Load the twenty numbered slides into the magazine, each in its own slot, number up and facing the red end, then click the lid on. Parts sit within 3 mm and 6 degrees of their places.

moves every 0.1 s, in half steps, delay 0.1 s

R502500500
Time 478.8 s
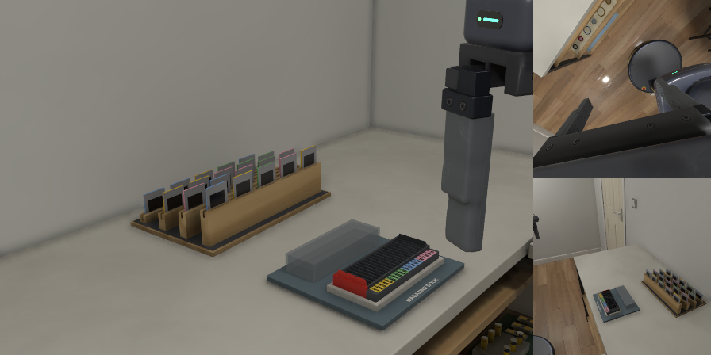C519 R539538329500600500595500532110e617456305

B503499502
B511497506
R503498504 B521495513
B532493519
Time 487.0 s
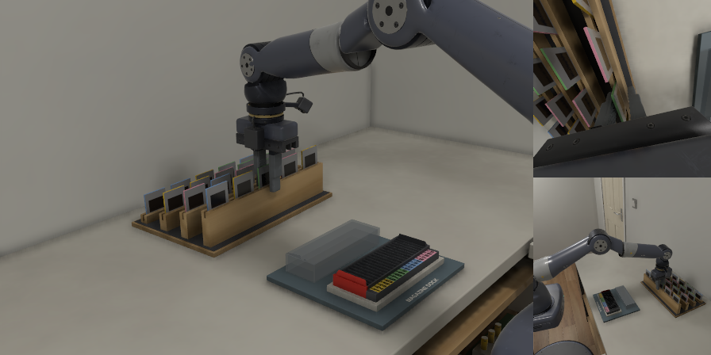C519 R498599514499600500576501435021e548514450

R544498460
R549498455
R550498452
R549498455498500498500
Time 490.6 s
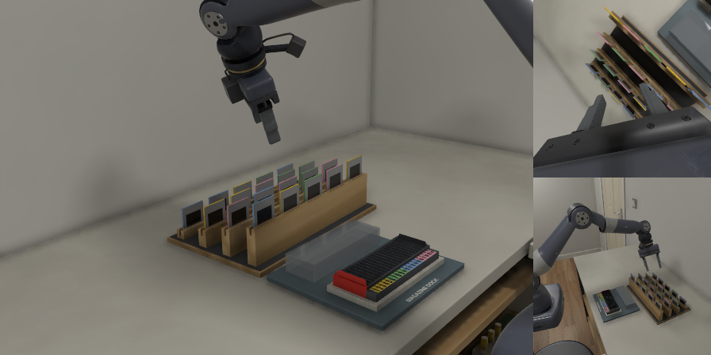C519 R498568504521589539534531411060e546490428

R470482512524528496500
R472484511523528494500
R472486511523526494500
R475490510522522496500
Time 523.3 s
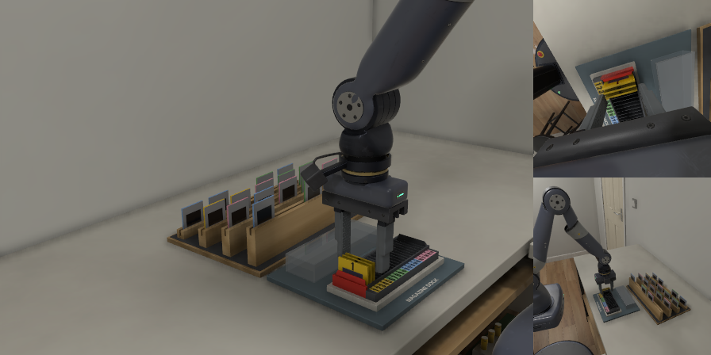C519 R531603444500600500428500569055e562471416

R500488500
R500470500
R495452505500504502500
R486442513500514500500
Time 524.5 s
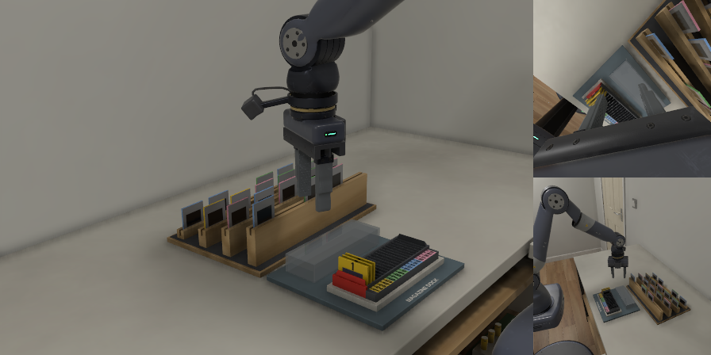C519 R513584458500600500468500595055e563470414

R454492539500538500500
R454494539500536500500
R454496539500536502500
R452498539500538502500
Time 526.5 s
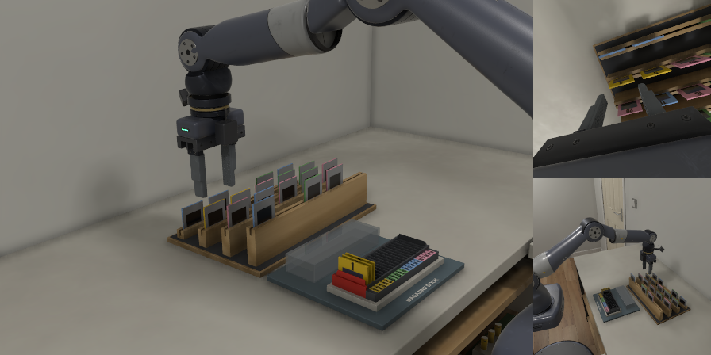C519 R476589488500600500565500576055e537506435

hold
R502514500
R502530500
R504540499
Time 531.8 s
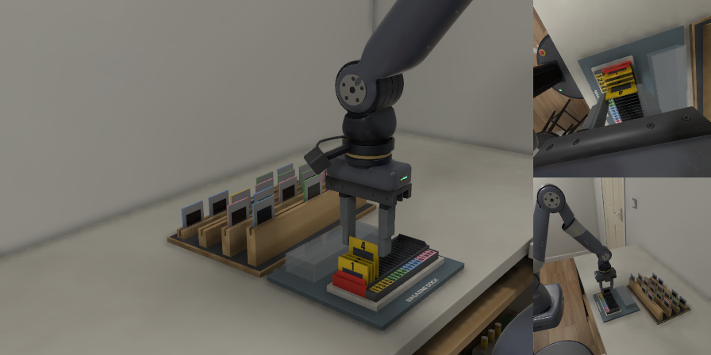C519 R532598446500600500428500569049e566469414

R500526500
R502516498
hold
R502500500
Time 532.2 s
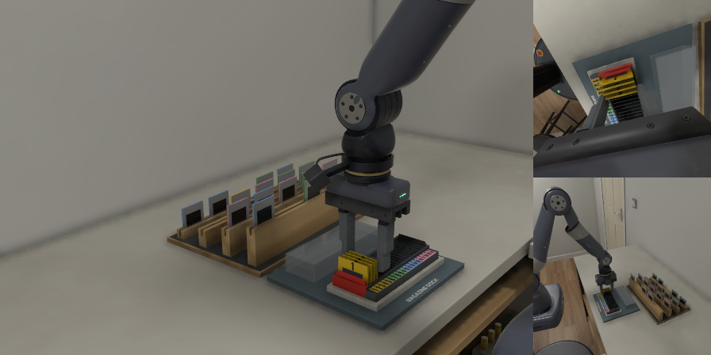C519 R532603446500600500428500569049e563471417

hold
R502500500500500502510
R502500500500500502507
hold
hold
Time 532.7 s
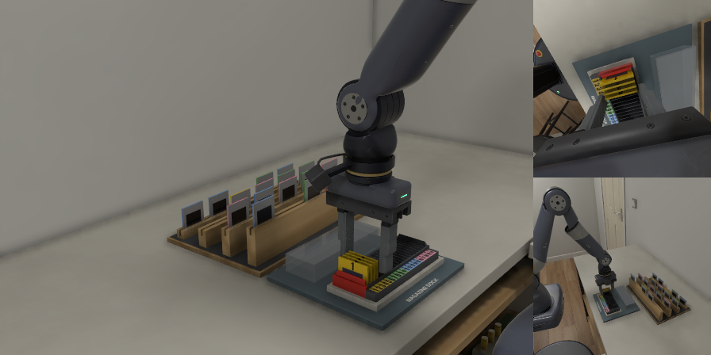C519 R532603446499600500428499569059e563471417

R500496500
R500480500
R500462502
R494446511500508500500
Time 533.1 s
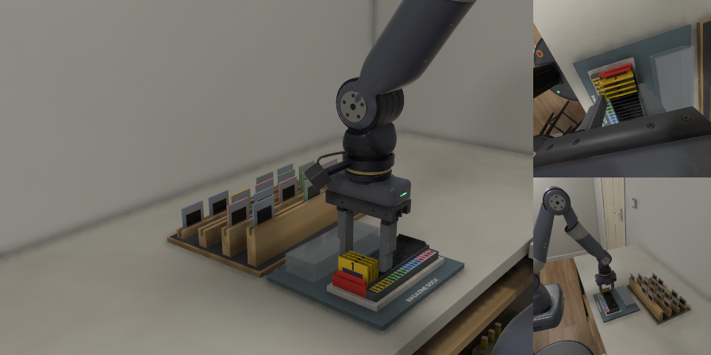C519 R532602446499600500428499569056e564470416

R484440523500518500500
R472446536500528500500
R465458543500534498500
R462472547500538498500
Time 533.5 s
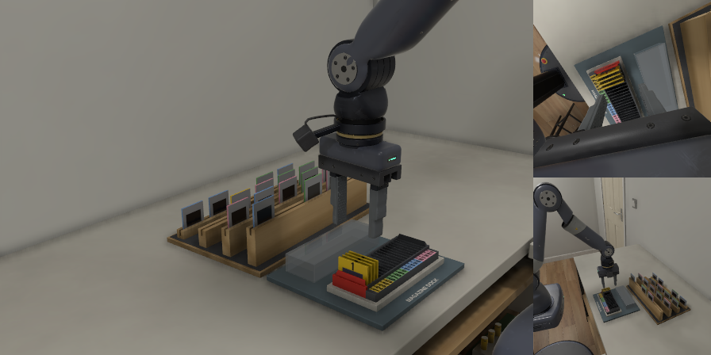C519 R528590450499600501437499577056e568467412

R462478549500540500500
R462482549500538502500
R462486547500538500500
R460490548500538500500
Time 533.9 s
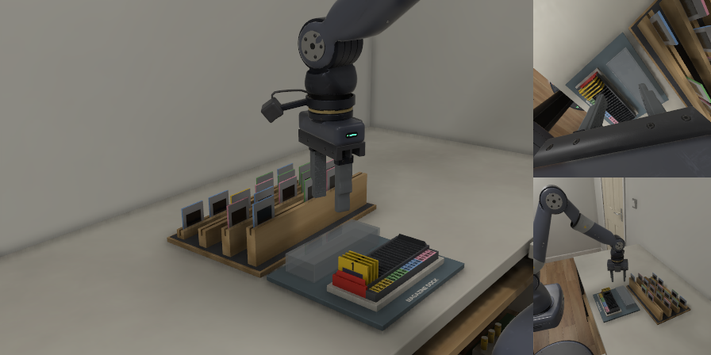C519 R520585461500600500461500592056e565470416

R460490550500538500500
R462492547500538502500
R462494547500538502500
R462496547502538500500
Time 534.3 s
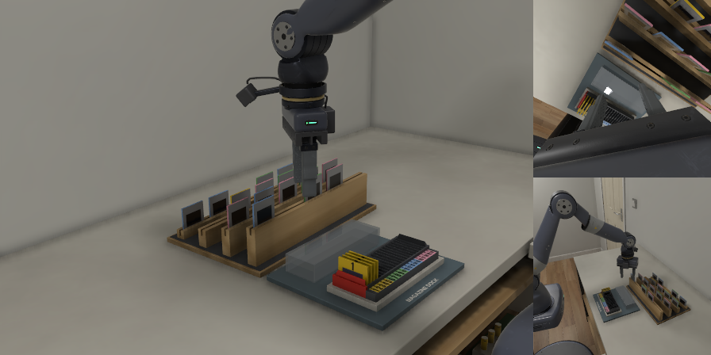C519 R511583471500600500489500599056e560475422

R462498547502538500500
R462500547500538500500
R462500549500538500500
R462502549500538502500
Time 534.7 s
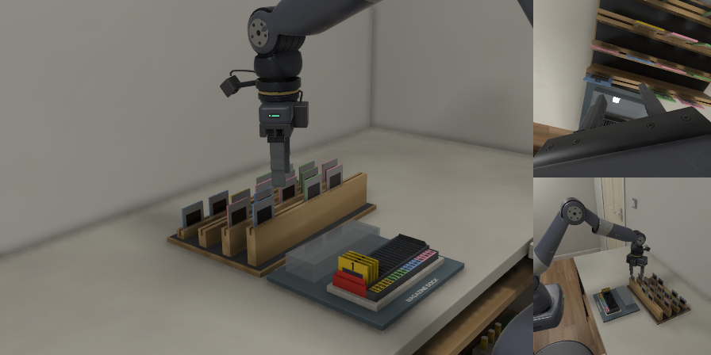C519 R502583482500600500518500598056e554483429

R462506547500538502500
R464508547500538500500
R463510545502536500500
R467514541502532500500
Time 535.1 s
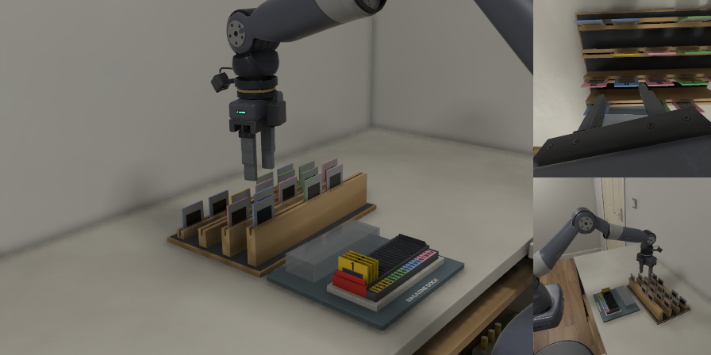C519 R494584493500600499546501589056e548494436

R471516534500528500500
R482520524500520502500
R491520516500512502500
R497510507
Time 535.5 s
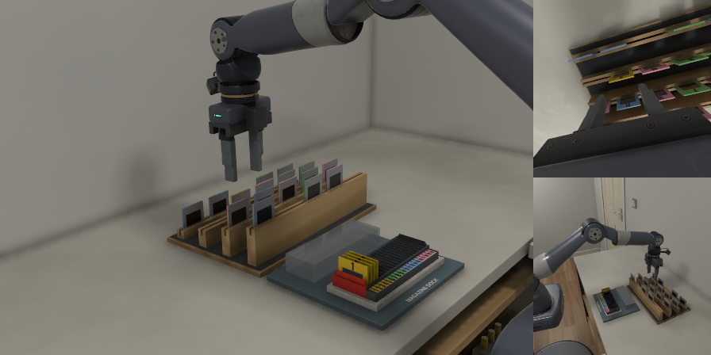C519 R487588500500600500563500578056e543506441

hold
hold
hold
hold
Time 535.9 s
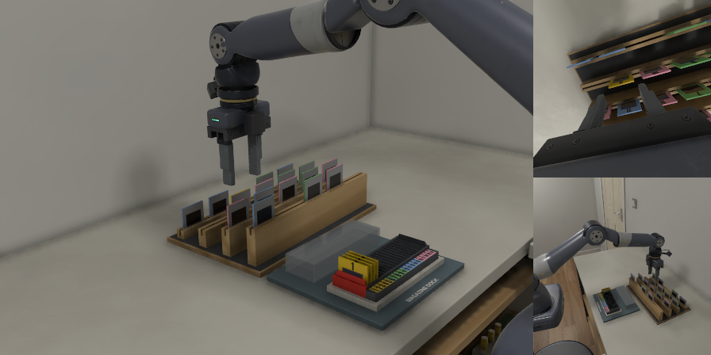C519 R487589501500600500565500576056e543508442

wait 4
R502514498502500500500
R502532498
R502542498
R502540500
R502526500
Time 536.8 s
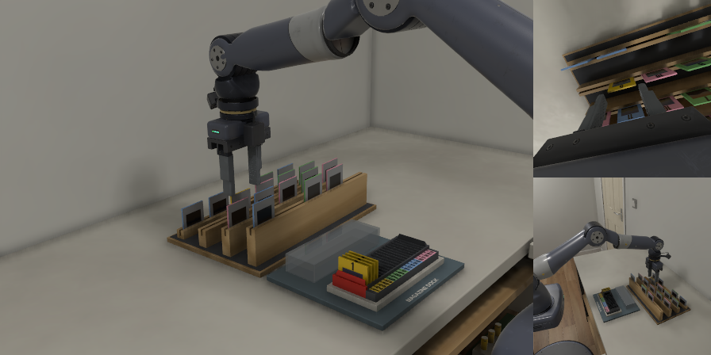C519 R486595501500600500565500576056e542510442

R502510500
R502502500
hold
R502498500500502500490
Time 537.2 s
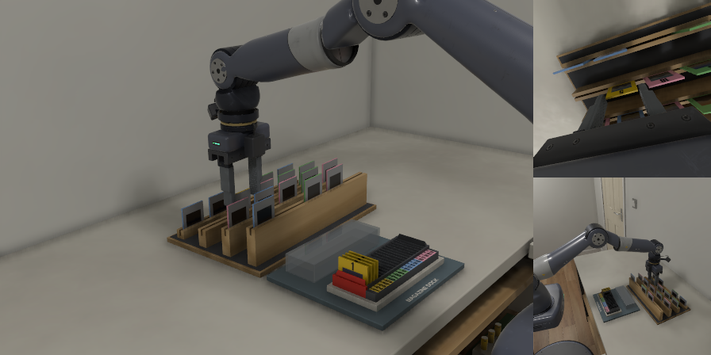C519 R486599501500600500565500576056e541511443

hold
hold
hold
R502488500
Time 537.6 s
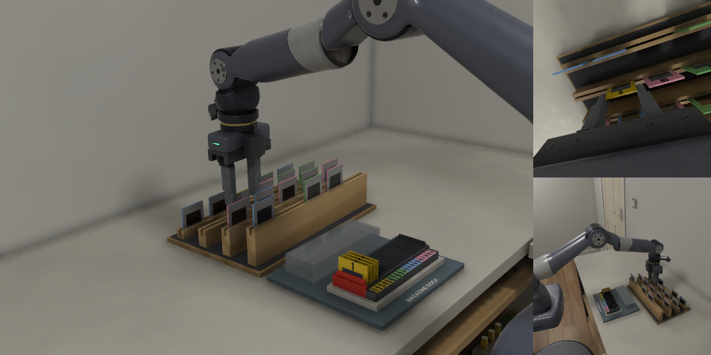C519 R486599501500600500565500576049e541512443

R502472500
R504450497500498502500
R507434493500494502500
R517426483500486500500
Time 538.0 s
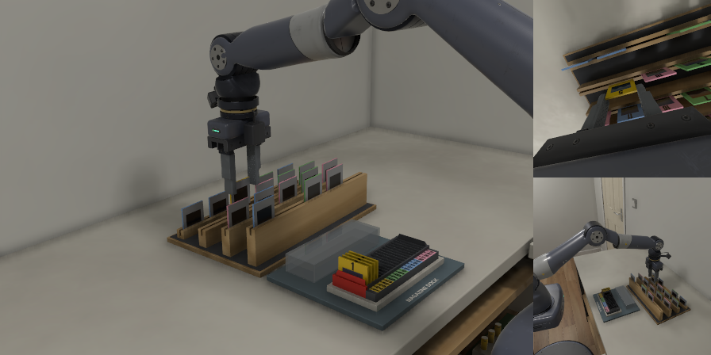C519 R487592501499600501564500577049e542508442

R529424468500476498500
R535436459500470500500
R541452456500466500500
R543472456500464498500
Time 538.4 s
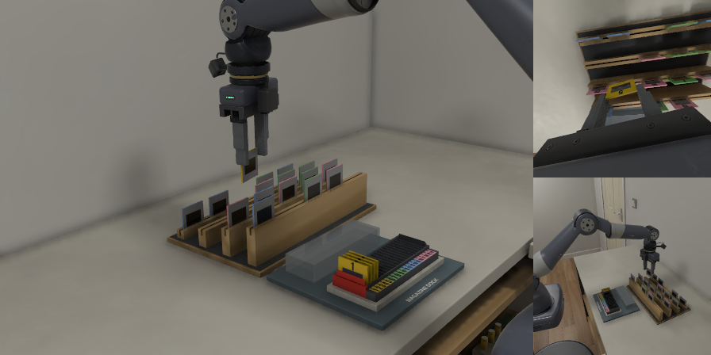C519 R493577494499600501549499587049e548494436

R541482456500464498500
R541488454498464500500
R543492454498464500500
R543496456500464500500
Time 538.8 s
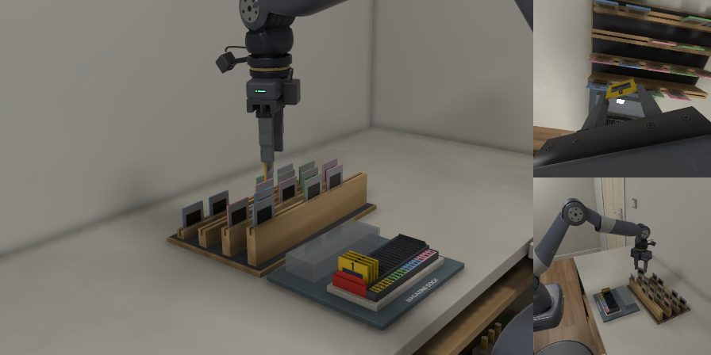C519 R501574484499600501523500597049e555483429

R541500454500464500500
R541504454500464500500
R541508454500464500500
R541508454500464500500
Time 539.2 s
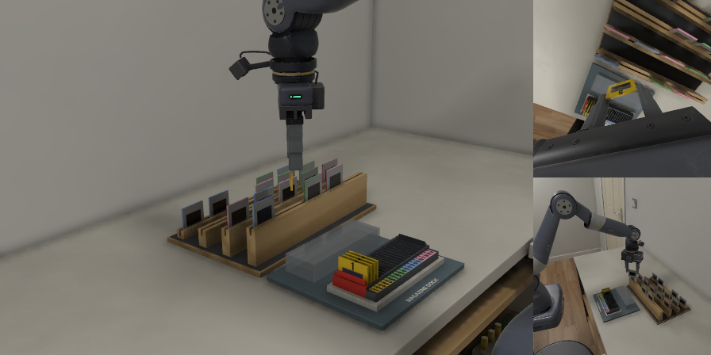C519 R510575475499600501496499600049e561475422

R541510454498464498500
R541512456498466498500
R543516454500464500500
R541516454500464500500
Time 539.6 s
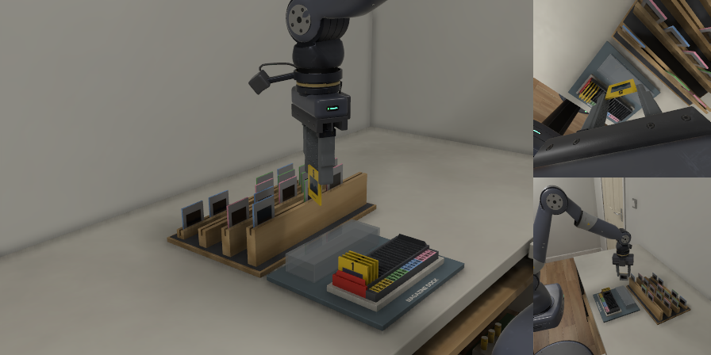C519 R518578465500600500470500595049e566470417

R541518454500464500500
R541520456500466500500
R541524456500464500500
R537524459500466500500
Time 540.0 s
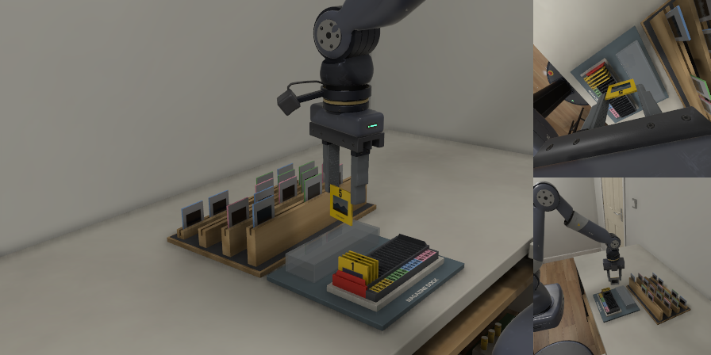C519 R527582455500600501445499584049e570466412

R532522464498472500500
R527520471498478500500
R519520480500484500500
R510514488
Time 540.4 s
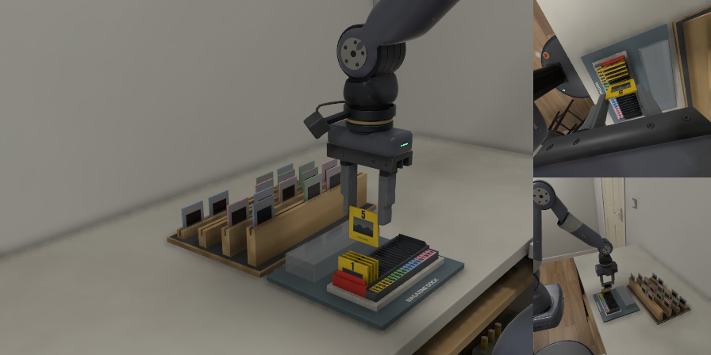C519 R533587448499600500430500572049e572464409

R505506495500496500500
hold
hold
hold
hold
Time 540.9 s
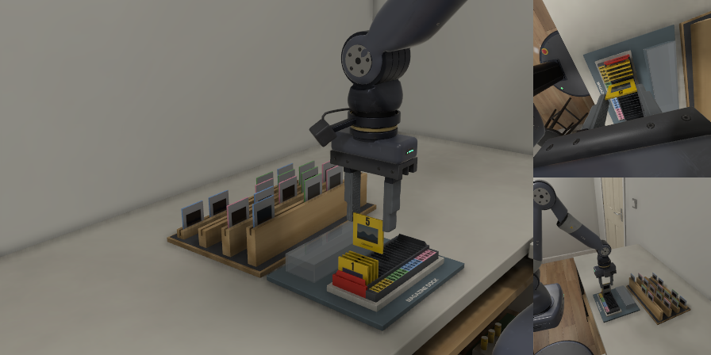C519 R534589447500600500427500569049e572464409

hold
R500500500
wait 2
R502500502
hold
R502502500
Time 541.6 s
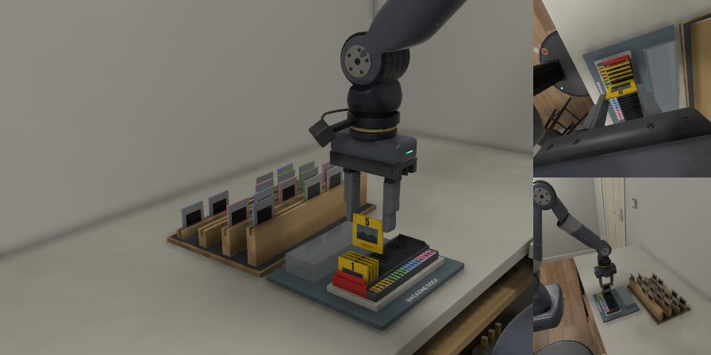C519 R534589447500600500427500569049e572464409

R500514500
R500528500500502500500
R500536500
R500538500
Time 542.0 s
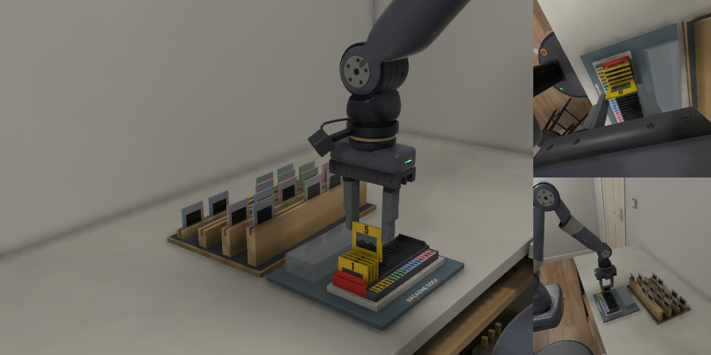C519 R534592447500600500428500569049e570466411

R502536500
R502532500
R502528500
R502524500
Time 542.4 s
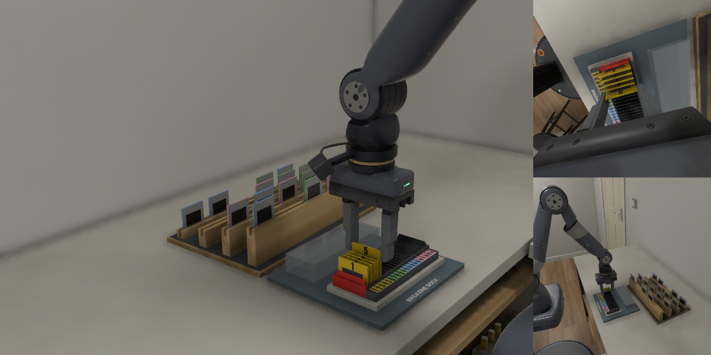C519 R533601447500600500428500569049e565469416

R502514500
hold
hold
R500502500500500500510
R500502500500500500506
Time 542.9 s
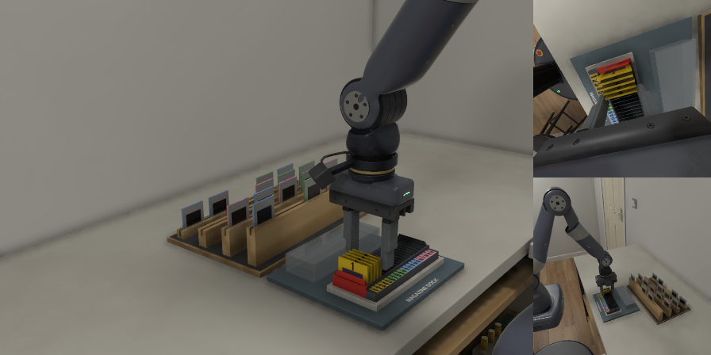C519 R534603447500600500428500569049e563471418

hold
hold
R502488500
R502472500
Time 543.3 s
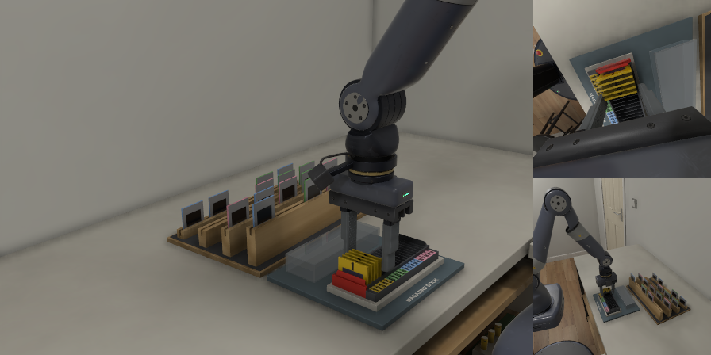C519 R533604447500600500428500569055e563471418

R499454506500502500500
R495440517500508502500
R488436535501518504500
R477444555499528506500
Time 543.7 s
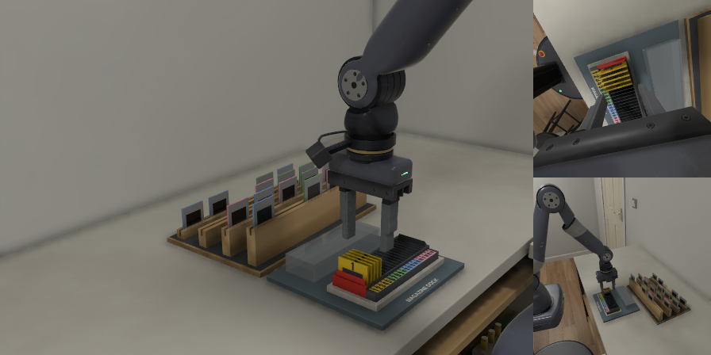C519 R533595449499600500430499571055e568467414

R472458568499532506500
R472470570499534508500
R472478570499536508500
R472482570499536508500
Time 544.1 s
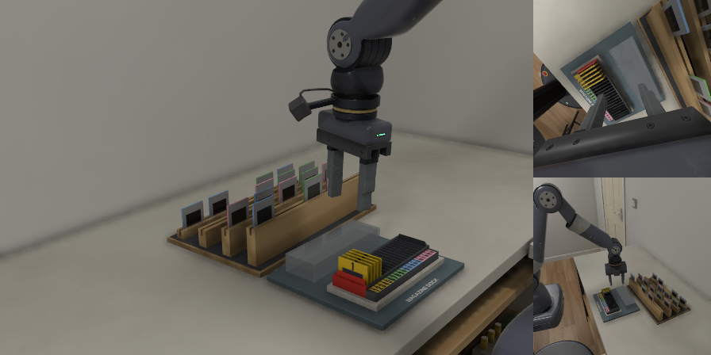C519 R527585462494600500448497585055e570467416

R470486572499534508500
R470490572501534508500
R472492570501536508500
R472494570502536510500
